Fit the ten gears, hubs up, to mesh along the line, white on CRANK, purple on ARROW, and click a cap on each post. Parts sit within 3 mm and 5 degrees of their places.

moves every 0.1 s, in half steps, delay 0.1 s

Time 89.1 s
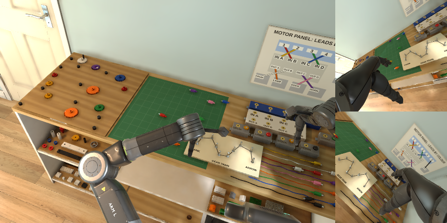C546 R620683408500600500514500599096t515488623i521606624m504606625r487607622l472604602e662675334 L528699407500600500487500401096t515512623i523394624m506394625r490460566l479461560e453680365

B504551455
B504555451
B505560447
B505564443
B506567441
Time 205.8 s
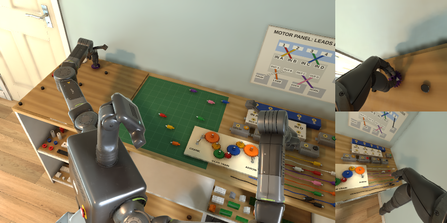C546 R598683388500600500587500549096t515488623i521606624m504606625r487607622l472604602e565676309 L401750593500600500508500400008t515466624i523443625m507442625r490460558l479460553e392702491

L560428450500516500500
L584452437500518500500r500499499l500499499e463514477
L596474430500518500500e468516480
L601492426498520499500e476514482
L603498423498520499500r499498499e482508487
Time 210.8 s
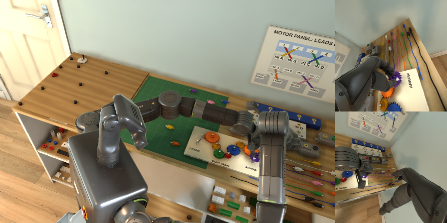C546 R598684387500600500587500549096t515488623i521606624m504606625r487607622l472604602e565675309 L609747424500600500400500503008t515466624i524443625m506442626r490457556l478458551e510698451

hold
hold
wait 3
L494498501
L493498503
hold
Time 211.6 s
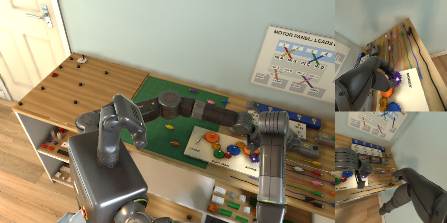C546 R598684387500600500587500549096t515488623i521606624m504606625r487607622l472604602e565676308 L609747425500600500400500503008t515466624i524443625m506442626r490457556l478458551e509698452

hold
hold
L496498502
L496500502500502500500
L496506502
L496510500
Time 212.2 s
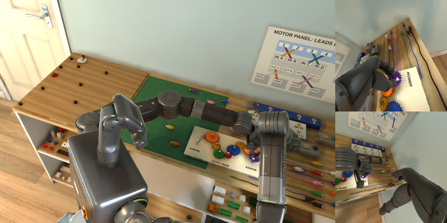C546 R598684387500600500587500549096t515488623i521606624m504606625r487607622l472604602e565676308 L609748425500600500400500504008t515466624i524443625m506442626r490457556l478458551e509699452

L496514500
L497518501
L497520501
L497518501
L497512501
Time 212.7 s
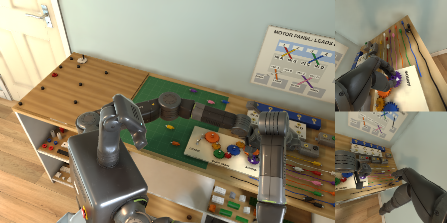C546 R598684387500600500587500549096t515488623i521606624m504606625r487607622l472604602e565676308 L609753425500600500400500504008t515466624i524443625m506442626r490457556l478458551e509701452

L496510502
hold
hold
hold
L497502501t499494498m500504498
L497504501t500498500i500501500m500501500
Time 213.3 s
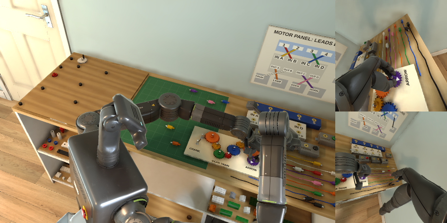C546 R598684387500600500587500549096t515488623i521606624m504606625r487607622l472604602e565676308 L608755425500600500400500504008t515466624i524443625m506442626r490457556l478458551e509702452

L497504501t500501500i500499500m500499500
Lt500501500i500498500m500499500
L497492501t500502500i500498500m500498500
L497482501t500502500i500497500m500497500
L497460501t500505500i500494500m500494500r500501501l500501501
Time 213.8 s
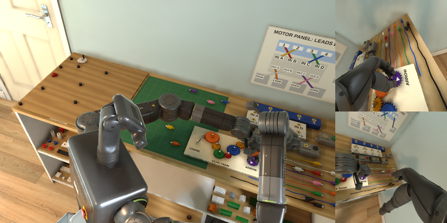C546 R598684387500600500587500549096t515488623i521606624m504606625r487607622l472604602e565676309 L609754425500600500400500504013t515469625i524440625m506440626r490457556l478458551e509702452

L492442505t500510500i500489500m500489500r500501502l500500503e498466503
L472430525t500509500i500489500m500489500r500502506l500501504
L449432551r500501504
L429454576l501502505
L418478588r500502503l501502503e430482603
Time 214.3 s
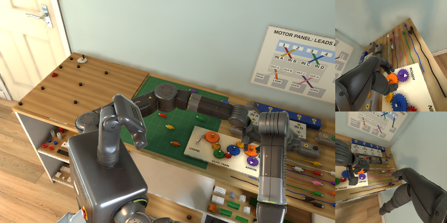C546 R598684387500600500587500549096t515488623i521606624m504606625r487607622l472604602e565675309 L601740433501600500400501504036t515478625i524428625m506427626r490459561l478460556e503694464

L411494593r500502503l501501503e423492600
L411496593r500501503e418498592
L410496590500496500500e414502583
L409498592500492500500l500500501e410500575
L409498592499486502500r500499501
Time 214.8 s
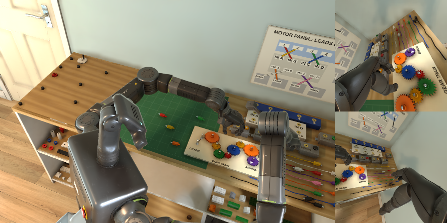C546 R598684387500600500587500549096t515488623i521606624m504606625r487607622l472604602e565676308 L579740455501600500400501501036t515479625i524428625m506427626r490461565l478461559e482693487

L409498592501482503500r500499501
L408500589501480503500
L408498586500478500500
L408498586500476500500e404500536
L407498583500474500500e404498529
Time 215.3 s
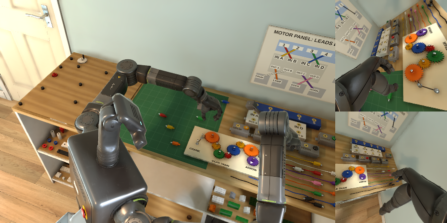C546 R598684387500600500587500549096t515488623i521606624m504606625r487607622l472604602e565676308 L557740477501600500401501484036t515479625i524428625m506427626r490460566l478461560e457694499

L405498582499474502500e403498522
L404498581499472502500
L405496579500470500500
L403498578502470501500
L403498576501470503500
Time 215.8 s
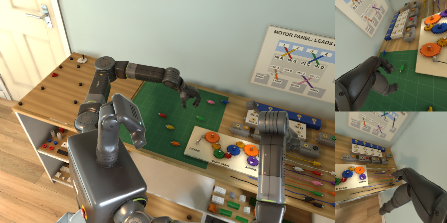C546 R598684387500600500587500549096t515488623i521606624m504606625r487607622l472604602e565676308 L534740497501600500408501461036t515479625i524428625m506427626r490460566l478461560e433695502

L398498575499468502500
L396498574500466500500
L396498571500466500500
L395498569502468501500
L395498566502468501500
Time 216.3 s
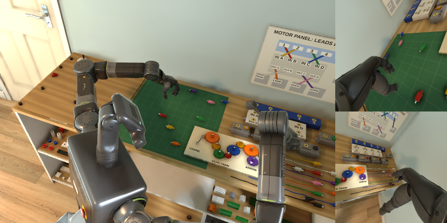C546 R598683388500600500587500549096t515488623i521606624m504606625r487607622l472604602e565676308 L508740515501600500422501437036t515479625i524428625m506427626r490460566l478461560e410699499

L393498565499466502500
L392496562499464502500
L391496561500464500500
L391496557502466501500e431516466
L388498554502466501500e437520465
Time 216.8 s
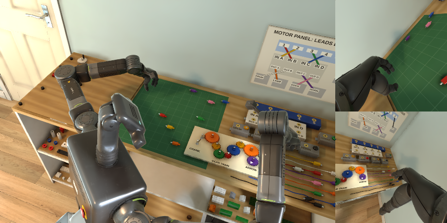C546 R598684388500600500587500549096t515488623i521606624m504606625r487607622l472604602e565676309 L482740531501600500444500417036t515479625i524428625m506427626r490460566l478461560e391702491

L386498553500464500500e443522464
L385496551500464500500e446520461
L385496548500466500500
L383498547502466501500
L384498545501466503500
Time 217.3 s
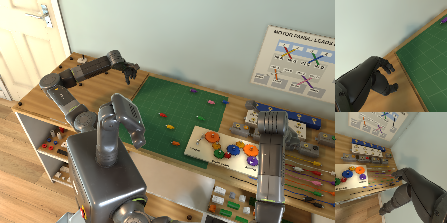C546 R598683388500600500587500549096t515488623i521606624m504606625r487607622l472604602e565676309 L454740543501600500471500404036t515479625i524428625m506427626r490460566l478461560e378706481

L383498542499466502500
L384496538500468500500e468514465
L379496537502468501500e469516464
L380496536502468501500
L380498536500468500500
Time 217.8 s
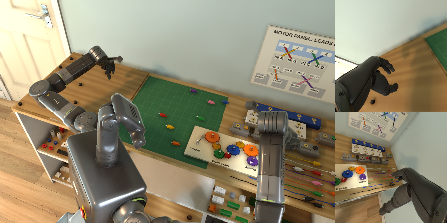C546 R598684388500600500587500549096t515488623i521606624m504606625r487607622l472604602e565676309 L424740553500600500498500400036t515479625i524428625m506427626r490460566l478461560e371709473

L379496535500470500500
L378498532502470501500e483506478
L380498529502472501500e487506483
L379498527502472501500e491508487
L378496529500474500500
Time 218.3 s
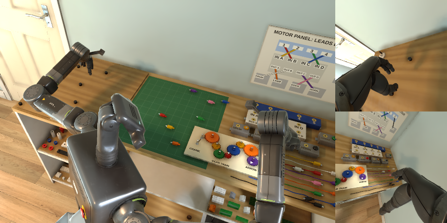C546 R598683388500600500587500549096t515488623i521606624m504606625r487607622l472604602e565676309 L394740561501600500523500403036t515479625i524428625m506427626r490460566l478461560e367710468

L379496527500476500500
L378498525501478503500
L381498524501480503500
L381498524502482501500
L381500524502486501500
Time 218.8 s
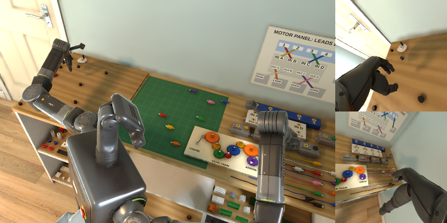C546 R598683387500600500587500549096t515488623i521606624m504606625r487607622l472604602e565676309 L364740568501600500540499408036t515479625i524428625m506427626r490460566l478461560e367709468

L386508523
L406522518
L432534514
L460538508
L478536505
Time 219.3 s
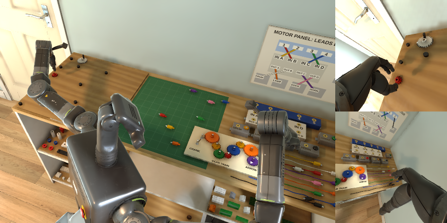C546 R598683388500600500587500549096t515488623i521606624m504606625r487607622l472604602e565676308 L343747572500600500543500410036t515479625i524428625m506427626r490460566l478461560e371708474

L492530502
L497522501
L501514498
L501508498
L503504499
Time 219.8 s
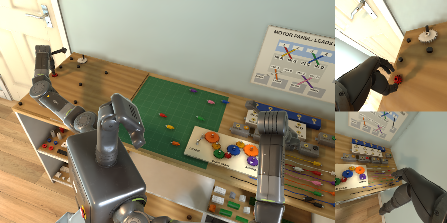C546 R598683387500600500587500549096t515488623i521606624m504606625r487607622l472604602e565676308 L342753572500600500543500410036t515479625i524428625m506427626r490460566l478461560e372710474

L501500498
hold
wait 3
L505496496
L506496494
hold
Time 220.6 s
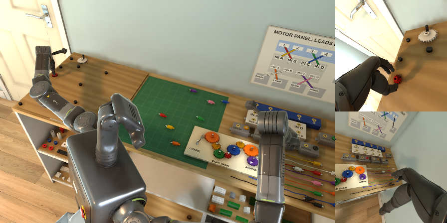C546 R598683388500600500587500549096t515488623i521606624m504606625r487607622l472604602e565676308 L342753572500600500543500410036t515479625i524428625m506427626r490460566l478461560e372710474

hold
hold
L501508498t500496500i500504500m500504500
L501518498t500490500i500509500m500510500
L501522498t500487500i500512500m500513500
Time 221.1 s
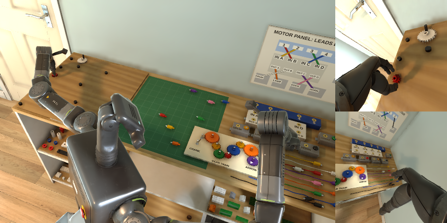C546 R598683387500600500587500549096t515488623i521606624m504606625r487607622l472604602e565676308 L342755572500600500543500410028t515475625i524432626m506431626r490460566l478461560e371711473

L499516497i500510500
L501508498t501495498i499503499m500503498l501500499
Lt501491497i499504498m500504498r500500497l501500497
hold
Lr500500497l501500497
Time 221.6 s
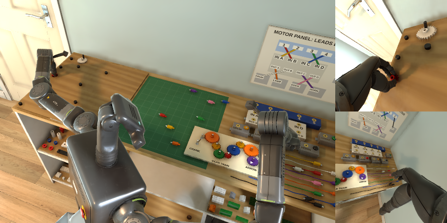C546 R598683387500600500587500549096t515488623i521606624m504606625r487607622l472604602e565676309 L342757572500600500543500410011t515466624i524440625m506441624r490460563l479461557e372712473

Lr500500497l501499497
hold
Lr500500497l500500498
Lr500499497l500500498
hold
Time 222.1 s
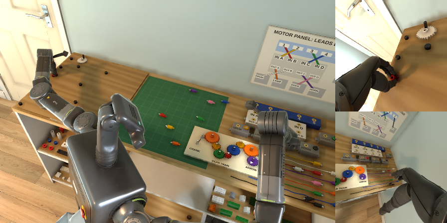C546 R598683387500600500587500549096t515488623i521606624m504606625r487607622l472604602e565676309 L342757572500600500543500410010t515466624i524440625m506441624r490460559l479460554e372712473

L499492497
L501480498r500499498l500499498
L508456498500504500500
L523428498500508500500
L548418495500514500500m500504499r499499499l500499499
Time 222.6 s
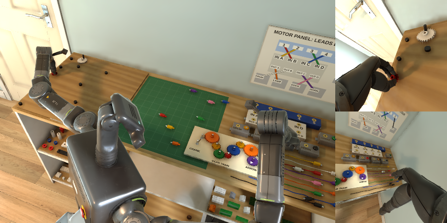C546 R598683388500600500587500549096t515488623i521606624m504606625r487607622l472604602e565676309 L344750572500600500541500409009t516465624i524441624m506441625r490459557l478459551e371709473

L580430496500518500500e494494491
L604452497500520500500
L618476497500522500500
L624492495500524500500
L623498493498526499500
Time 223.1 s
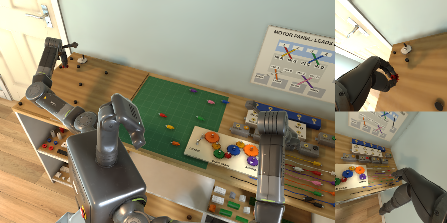C546 R598683388500600500587500549096t515488623i521606624m504606625r487607622l472604602e565676309 L368740571499600500525501403009t516465624i524441624m506441625r490458556l478458551e369709471

L626498492498526499500
L627498490498528499500e509506508
L625498489501528498500e512504515
L625496486501530498500e514504516
L624496484500530500500
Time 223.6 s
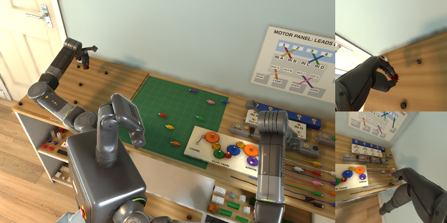C546 R598684388500600500587500549096t515488623i521606624m504606625r487607622l472604602e565676309 L398740569500600500502500400009t516465624i524441624m506441625r490458556l478458551e371709473

L623496481500530500500
L623498478498532499500
L622496475498532499500
L621496473501534498500
L620496467501534498500
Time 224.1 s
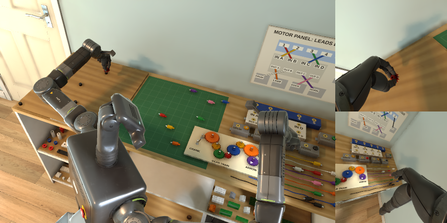C546 R598683388500600500587500549096t515488623i521606624m504606625r487607622l472604602e565676309 L429740565500600500475500403009t516465624i524441624m506441625r490458556l478458551e376707479

L616498462500532500500e528494527
L617496458500532500500e533496530
L616496455500534500500t499494498m500504498r500499500
L611496452501534498500
L610498446498534499500
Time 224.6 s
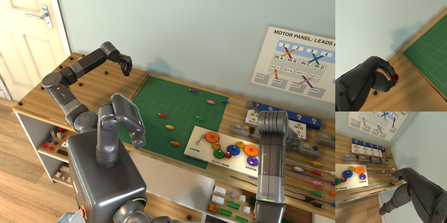C546 R598684388500600500587500549096t515488623i521606624m504606625r487607622l472604602e565676309 L457740555500600500449500414009t515465624i524441624m506441625r490457556l478458551e384705486

L608498441498534499500
L607496435500534500500
L603496430501534498500
L601496426501532498500
L596496423500532500500
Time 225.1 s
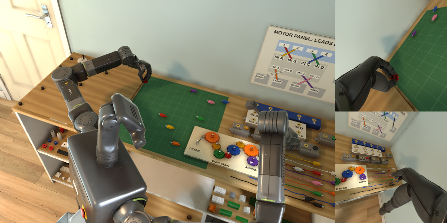C546 R598684388500600500587500549096t515488623i521606624m504606625r487607622l472604602e565676309 L483740540500600500427500432009t515465624i524441624m506441625r490457556l478458551e394702492

L593496419500532500500
L593496417500532500500
L590498413498530499500
L587498411498530499500e559484523
L585496407499530497500e561480520
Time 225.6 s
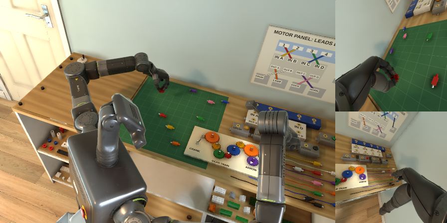C546 R598683388500600500587500549096t515488623i521606624m504606625r487607622l472604602e565676309 L506740520499600500411499454009t515465624i524441624m506441625r490457556l478458551e407699498

L580494406501528498500
L578496403500528500500
L576498402500526500500
L575498400500524500500
L574498398500524500500e581482506
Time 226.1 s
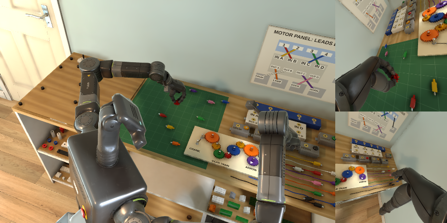C546 R598684388500600500587500549096t515488623i521606624m504606625r487607622l472604602e565676309 L526740497500600500403500475009t515465624i524441624m506441625r490457556l478458551e424695502

L571498398500522500500
L570496397499520497500
L567498398499516497500
L566498400500512500500e593488488
L559502410500508500500e589486483
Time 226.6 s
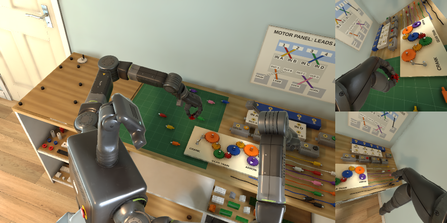C546 R598684387500600500587500549096t515488623i521606624m504606625r487607622l472604602e565676308 L543740473500600500400500490009t515465624i524441624m506441625r490457556l478458551e446692501

L552508422e578490481
L537514441
L524520458
L513522475
L506520487
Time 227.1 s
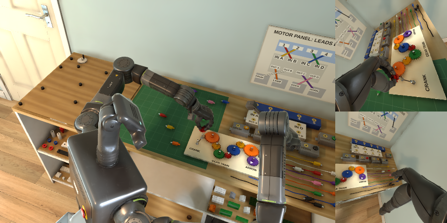C546 R598684387500600500587500549096t515488623i521606624m504606625r487607622l472604602e565675308 L553744459500600500400500492009t515465624i524441624m506441625r490457556l478458551e460692498

L502516494
L498512499
L497506501
hold
hold
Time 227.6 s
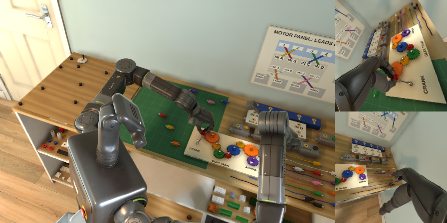C546 R598684387500600500587500549096t515488623i521606624m504606625r487607622l472604602e565675308 L553747459500600500400500492009t515465624i524441624m506441625r490457556l478458551e461693498

hold
Li500502500m500505497
hold
L497498501
hold
L497498501
hold
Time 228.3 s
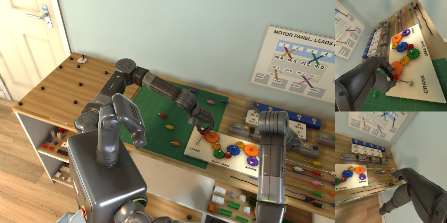C546 R598684387500600500587500549096t515488623i521606624m504606625r487607622l472604602e565675308 L553747459500600500400500492009t515465624i524441625m507441624r490457556l478458551e460693498

hold
L497500501497508498500
L496502502495516497500
L496506502497514498500
L497510501
L498516499
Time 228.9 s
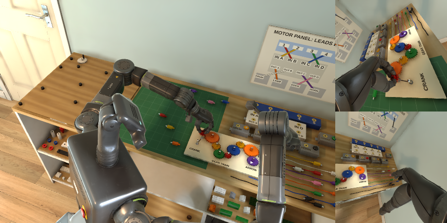C546 R598684387500600500587500549096t515488623i521606624m504606625r487607622l472604602e565675308 L552749459501600498400501500009t515465624i524441625m507441624r490457556l478458551e458695498

L498518499
L498522499
L498518499
L498516499
L498510499
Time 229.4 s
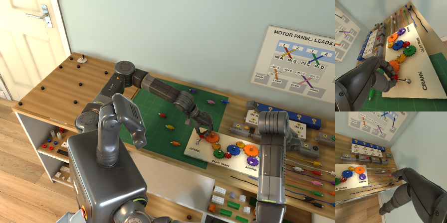C546 R598684387500600500587500549096t515488623i521606624m504606625r487607622l472604602e565675308 L553754459501600498400501500009t515465624i524441625m507441624r490457556l478458551e459697498

hold
Lt500494499m499504499
hold
hold
Lt501493498i499503499m500505498
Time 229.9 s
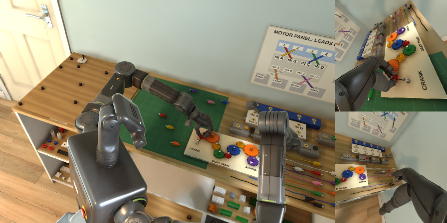C546 R598684387500600500587500549096t515488623i521606624m504606625r487607622l472604602e565675308 L553754459501600498400501500008t515465624i524441625m506441625r490457556l478458551e459698498

L498500499t500497499i500501500m500502499
L498504499t499500500i501500500m500499500e503496499
L498506499t499501500i500499500
Lt500502500i500498500m500498500
L499496502t500502500i500497500m500498500
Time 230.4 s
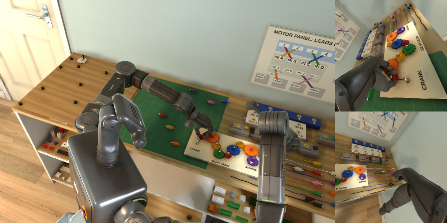C546 R598684387500600500587500549096t515488623i521606624m504606625r487607622l472604602e565676308 L553755459501600498400501500012t515466624i524440625m506440625r490457556l478458551e459697498

L497488501t500503500i500497500m500497500
L497470501t500509500i500492500m500492500r500501504l500501503
L498450499t500511500i500490500m500490500
L499430497502500501500r500502507l501502506
L498412499503500502500l501501503
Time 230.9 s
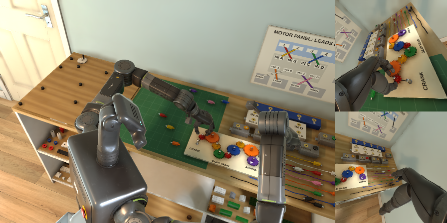C546 R598684387500600500587500549096t515488623i521606624m504606625r487607622l472604602e565676308 L553747459501600498400501499033t515477624i524429625m506429625r490459561l478460554e459694498

L499414497r500499503e502456494
L498432499502500501500i499499500r500500502l500500502
L498462499r500500502
L498482499502500501500
Lr500501501l501500502
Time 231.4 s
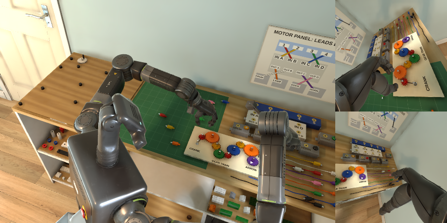C546 R598684387500600500587500549096t515488623i521606624m504606625r487607622l472604602e565676308 L553734459500600500400500500036t515479624i523427625m506428625r490459565l478460558e459687497

hold
hold
B498502498
B491508493
B481518484
B471527476
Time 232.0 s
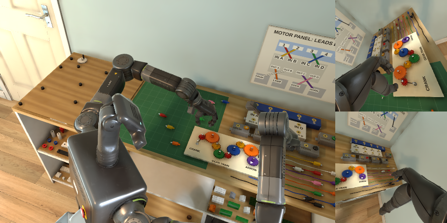C546 R597684386499600500588501548096t515488623i521606624m504606625r487607622l472604602e559676307 L552734458499600500400499501036t515479624i523427625m506428625r490460566l479461559e457687498

B464535470
B459540466
B456543463
B455544461
B456543462
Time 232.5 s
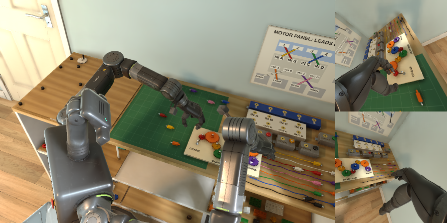C546 R569683376500600500593500537096t515488623i521606624m504606625r487607622l472604602e521676302 L533734453500600500401500513036t515479624i523427625m506428625r490460566l479461559e445687505

B461538467
B467532472
B475524478
B484515486
B493506494
